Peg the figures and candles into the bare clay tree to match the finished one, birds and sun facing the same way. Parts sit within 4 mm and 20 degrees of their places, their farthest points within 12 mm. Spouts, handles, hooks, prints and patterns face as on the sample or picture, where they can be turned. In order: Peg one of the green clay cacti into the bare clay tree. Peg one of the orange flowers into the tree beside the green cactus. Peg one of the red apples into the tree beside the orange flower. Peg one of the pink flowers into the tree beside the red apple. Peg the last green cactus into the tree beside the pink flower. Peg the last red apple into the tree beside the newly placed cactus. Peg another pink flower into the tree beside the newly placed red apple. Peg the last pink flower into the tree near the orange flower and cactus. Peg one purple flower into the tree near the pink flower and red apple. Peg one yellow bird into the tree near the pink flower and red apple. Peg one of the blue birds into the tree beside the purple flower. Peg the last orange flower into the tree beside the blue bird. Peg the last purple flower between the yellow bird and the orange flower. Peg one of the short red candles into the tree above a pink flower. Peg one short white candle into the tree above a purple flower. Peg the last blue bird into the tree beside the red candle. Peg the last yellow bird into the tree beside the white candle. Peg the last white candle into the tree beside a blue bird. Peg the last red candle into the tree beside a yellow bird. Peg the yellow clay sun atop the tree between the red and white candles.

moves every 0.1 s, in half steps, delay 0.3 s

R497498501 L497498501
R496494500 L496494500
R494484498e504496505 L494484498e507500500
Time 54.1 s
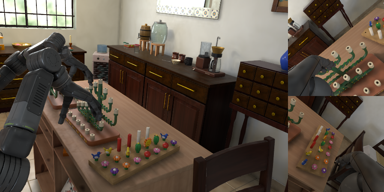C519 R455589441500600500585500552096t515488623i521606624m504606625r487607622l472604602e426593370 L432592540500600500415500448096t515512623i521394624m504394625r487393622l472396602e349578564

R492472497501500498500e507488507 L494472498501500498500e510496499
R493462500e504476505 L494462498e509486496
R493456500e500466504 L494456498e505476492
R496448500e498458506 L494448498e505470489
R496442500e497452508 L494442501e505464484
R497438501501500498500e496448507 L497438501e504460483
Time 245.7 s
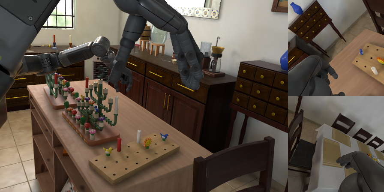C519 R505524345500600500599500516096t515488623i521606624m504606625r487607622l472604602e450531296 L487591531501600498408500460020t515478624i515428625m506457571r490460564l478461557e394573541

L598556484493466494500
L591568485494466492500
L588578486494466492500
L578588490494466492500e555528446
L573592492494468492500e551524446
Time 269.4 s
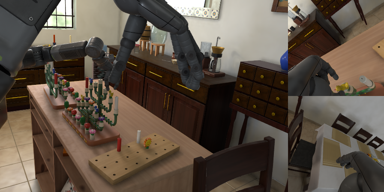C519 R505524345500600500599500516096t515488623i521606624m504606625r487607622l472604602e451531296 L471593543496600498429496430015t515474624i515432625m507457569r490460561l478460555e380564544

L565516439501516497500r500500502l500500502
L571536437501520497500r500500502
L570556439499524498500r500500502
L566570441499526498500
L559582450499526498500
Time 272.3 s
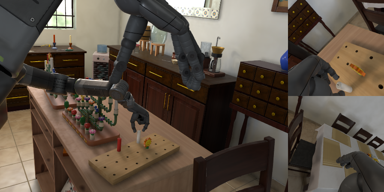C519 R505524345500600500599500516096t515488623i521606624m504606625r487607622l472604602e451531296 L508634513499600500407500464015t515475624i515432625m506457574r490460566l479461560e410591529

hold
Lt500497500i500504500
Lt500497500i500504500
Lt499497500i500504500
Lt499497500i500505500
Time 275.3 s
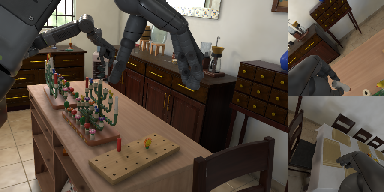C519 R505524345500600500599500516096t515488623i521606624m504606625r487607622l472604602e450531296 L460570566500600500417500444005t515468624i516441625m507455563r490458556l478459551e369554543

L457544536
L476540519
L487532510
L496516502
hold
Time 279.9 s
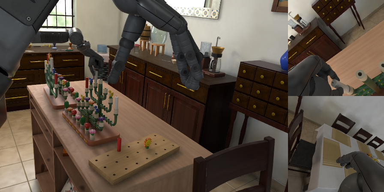C519 R505524345500600500599500516096t515488623i521606624m504606625r487607622l472604602e450531296 L446588579501600500418501443004t515466624i516441625m507455563r490457555l478458551e352543539

hold
hold
hold
hold
L501498497499500503500t501491497i502509497
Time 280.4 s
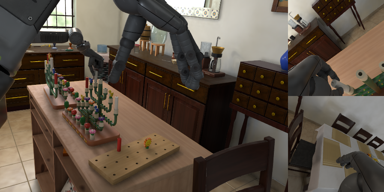C519 R505524345500600500599500516096t515488623i521606624m504606625r487607622l472604602e451531296 L445588580501600500418501443004t515467624i516440625m507455563r490457555l478458551e351542538

Lt500498500i500502500
Lt500501500i500499500
Lt500501500
Lt500502500i500498500
L499496498t500502500i500498500
L500482500t500503500i499497500
L501464497i499497500m500500502r500501502l500501501
L504448494t500502500
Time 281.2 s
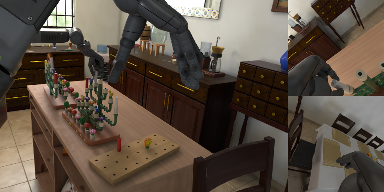C519 R505524345500600500599500516096t515488623i521606624m504606625r487607622l472604602e450531296 L445588580500600500418500443007t515469624i516438625m507455563r490457555l478458551e352543539

L505438487t500502500i500497500m500501507r500500505l501502505
L513436470500504500500t500502500m500501504r500501504l501501504
L523438448500506500500m500502505r500501507l501501506
L534452427500510500500t500502500m500501504
L539466413500512500500r500501504l501501504
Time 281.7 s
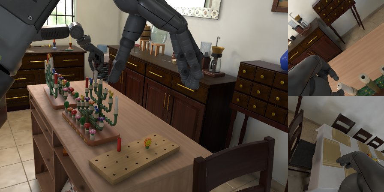C519 R505524345500600500599500516096t515488623i521606624m504606625r487607622l472604602e450531296 L446580579500600500418500443012t515472624i515434625m507456566r490458558l478459552e353543539

L545490402500514500500r500500502l500500502
L549510396500516500500m500499502
L549528396500518500500r500500501
L547538397500522500500
L545546398500522500500m499499501
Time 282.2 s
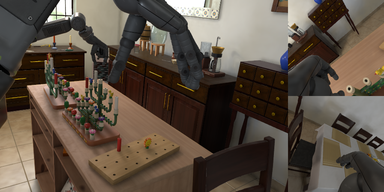C519 R505524345500600500599500516096t515488623i521606624m504606625r487607622l472604602e450531296 L454570562500600500413500450014t515474624i515432625m507458572r490460565l479461559e358546541

L546550400498524501500
L545556402498524501500
L544560405500524500500
L542568410499524498500
L540572415499522498500
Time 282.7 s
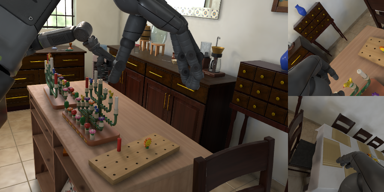C519 R505524345500600500599500516096t515488623i521606624m504606625r487607622l472604602e450531296 L465579537500600500406500466015t515474624i515432625m506456574r490460566l478461560e368553543

L539578418500522500500
L536580421500522500500
L535584424500520500500e549552488
L534586427500518500500e548550486
L533586431500514500500
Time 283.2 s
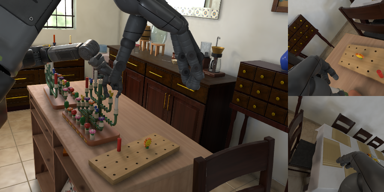C519 R505524345500600500599500516096t515488623i521606624m504606625r487607622l472604602e450531296 L475597515500600500401500485015t515474624i515432625m506456574r490460566l478461560e381565543

L530584437499512498500
L524576448499508498500
L516566461
L509550476500502500500
L503536488
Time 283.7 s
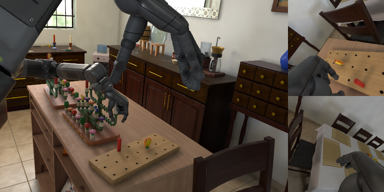C519 R505524345500600500599500516096t515488623i521606624m504606625r487607622l472604602e451531296 L484618498500600500400500500015t515474624i515432625m506456574r490460566l478461560e393578539

L502518495
hold
hold
L498498501
hold
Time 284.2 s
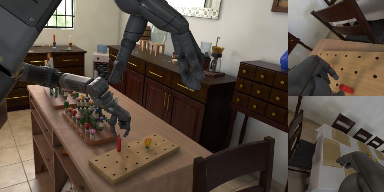C519 R505524345500600500599500516096t515488623i521606624m504606625r487607622l472604602e451531296 L487630492500600500400500502015t515474624i515432625m506456574r490460566l478461560e396585536

hold
hold
L496498502
L494498502
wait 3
L500510500
L500522500
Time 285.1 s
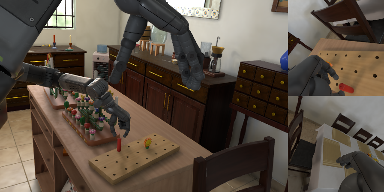C519 R505524345500600500599500516096t515488623i521606624m504606625r487607622l472604602e451531296 L486630492500600500400500502015t515474624i515432625m506456574r490460566l478461560e396585536

L498532501
L498530501
L497526499
L499518498t500498501i500503500
L499510498t500496501i500505500
Li500505500
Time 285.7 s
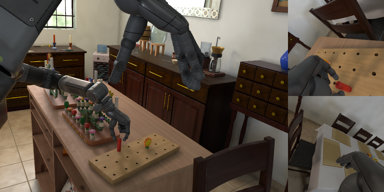C519 R505524345500600500599500516096t515488623i521606624m504606625r487607622l472604602e451531296 L486635493500600500400500502015t515474624i515432625m506456574r490460566l478461560e395587536

L498500501t500494500i500505500
L498500501t500494500i500506500
Lt500494500i500506500
L497496499t500498499i500502499
L497484499t501494498i501506498m500500499r500500499l501500499
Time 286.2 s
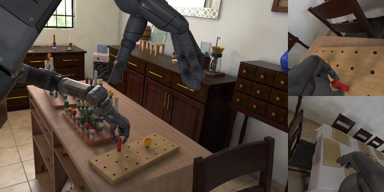C519 R505524345500600500599500516096t515488623i521606624m504606625r487607622l472604602e451531296 L486638492500600500400500502009t515470625i515437626m506456574r490460566l478461560e395588535

L498470501t501489496i502510496m500500497r500500497l501500497
L499452503t502487496i502511496
L498442505t501488496m500500497r500500497
L492428517500496500500i501512496m500500497r500500497l501500498
L485416531500494500500m500500497l501500498
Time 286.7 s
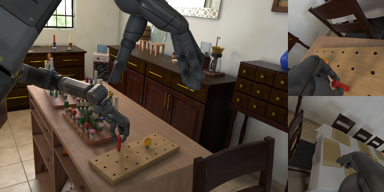C519 R505524345500600500599500516096t515488623i521606624m504606625r487607622l472604602e451531296 L486636493500600500400500502005t515467625i516440626m506456573r490460565l479461559e395587536

L479404542500490500500m500500497r500500497l500500498
L477398552500486500500m500500497r500500497l500500498
L474398557500482500500
L472398560500480500500t502488497m500500497r500499497l500499498
L470400563500480500500
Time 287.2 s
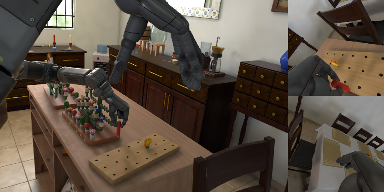C519 R505524345500600500599500516096t515488623i521606624m504606625r487607622l472604602e451531296 L484618498500600500400500498004t515467624i516440625m506456569r490460561l479460555e393579539

L470404567500478500500m500500497l500499498
L470412572500476500500
L469418579500476500500m500499498r500499499l500499499
L467424586501476502500
L465428591501476502500
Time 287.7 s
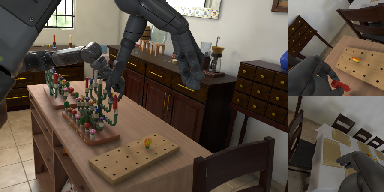C519 R505524345500600500599500516096t515488623i521606624m504606625r487607622l472604602e451531296 L477594513500600500402500482004t515467624i516440625m506455565r490459557l478459552e385567543

L465440591500478500500r499498499
L463454592500482500500
L466478587500486500500
L469500581500490500500
L475522569503492501500
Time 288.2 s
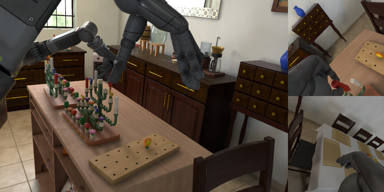C519 R505524345500600500599500516096t515488623i521606624m504606625r487607622l472604602e451531296 L469576534500600500407500462005t515467624i516440625m506454563r490458556l478458551e377559544

L480534554
L486538534500498500500
L491532519
L498518505
hold
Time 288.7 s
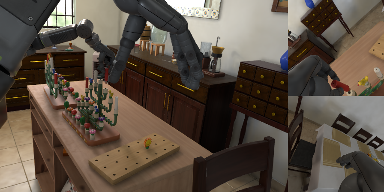C519 R505524345500600500599500516096t515488623i521606624m504606625r487607622l472604602e451531296 L463577553500600500411500455005t515467624i516440625m506454563r490457556l478458551e366552543

L501498497
hold
hold
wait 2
L500498496
hold
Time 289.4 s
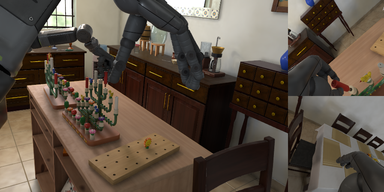C519 R505524345500600500599500516096t515488623i521606624m504606625r487607622l472604602e451531296 L462582556500600500411500454005t515467624i516440625m506454563r490457556l478458551e363549542

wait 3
L502502499
L503506501
L502510499
L500510500
L499510498
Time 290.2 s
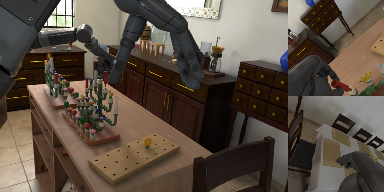C519 R505524345500600500599500516096t515488623i521606624m504606625r487607622l472604602e451531296 L462582555500600500411500454005t515467624i516440625m506454563r490457556l478458551e363549542

L499510498
L499512498
L499512498
L500498500
hold
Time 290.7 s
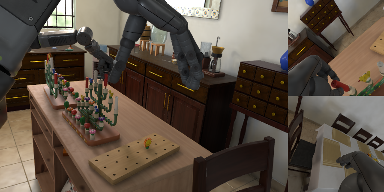C519 R505524345500600500599500516096t515488623i521606624m504606625r487607622l472604602e451531296 L462585556500600500411500454005t515467624i516440625m506454563r490457556l478458551e362549542

L502496499
hold
hold
hold
Lt502487496i502512496
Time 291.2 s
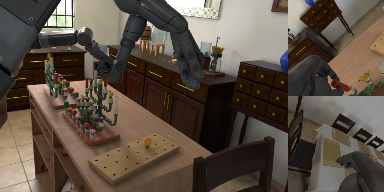C519 R505524345500600500599500516096t515488623i521606624m504606625r487607622l472604602e451531296 L462585556500600500411500454005t515467624i516440625m506454563r490457556l478458551e362549542

L499498498t502485495i502514495
L499502498
L499506498
L499510498t502485495i502515495
L499514498
L499516498
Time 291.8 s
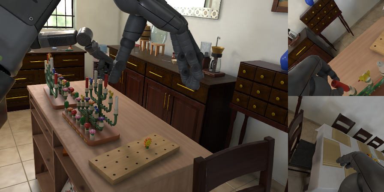C519 R505524345500600500599500516096t515488623i521606624m504606625r487607622l472604602e451531296 L462585556500600500411500454004t515466624i516440625m506454563r490457556l478458551e362549542

L500518500
L500518500
L500518500
L500518500
hold
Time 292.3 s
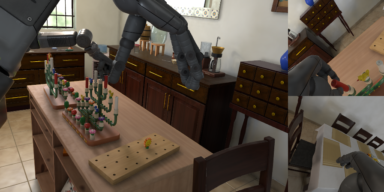C519 R505524345500600500599500516096t515488623i521606624m504606625r487607622l472604602e451531296 L462587556501600500411501454004t515466624i516440625m506454563r490457556l478458551e362548542

L500500500500500500500
hold
L502500499
hold
hold
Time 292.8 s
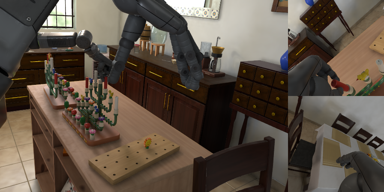C519 R505524345500600500599500516096t515488623i521606624m504606625r487607622l472604602e451531296 L462588556501600500411501454004t515466624i516440625m506454563r490457556l478458551e362548542

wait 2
L500500500501500502500
Le503514503
hold
Le502518504
hold
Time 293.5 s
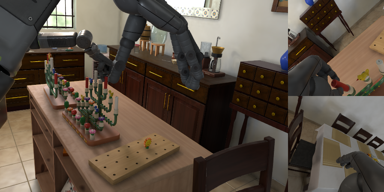C519 R505524345500600500599500516096t515488623i521606624m504606625r487607622l472604602e451531296 L462588556500600500411500454004t515466624i516440625m506454563r490457556l478458551e362548542

L501500497e503516503
Le503514503
hold
Re502500499 Le503512501
hold
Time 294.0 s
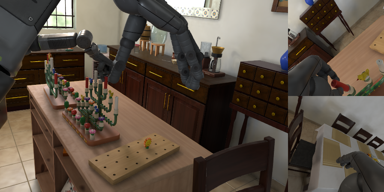C519 R505524345500600500599500516096t515488623i521606624m504606625r487607622l472604602e451531296 L462588556500600500411500454004t515466624i516440625m506454563r490457556l478458551e362552542

hold
Re499500498 Le503510501
hold
hold
Re500498500 Le502510499
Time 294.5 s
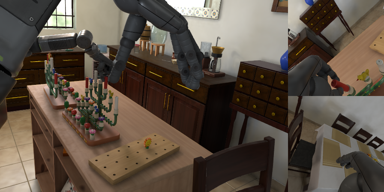C519 R505524345500600500599500516096t515488623i521606624m504606625r487607622l472604602e451532296 L462588556500600500411500454004t515466624i516440625m506454563r490457556l478458551e363554543

hold
hold
hold
Re499500498 Le502508499
hold
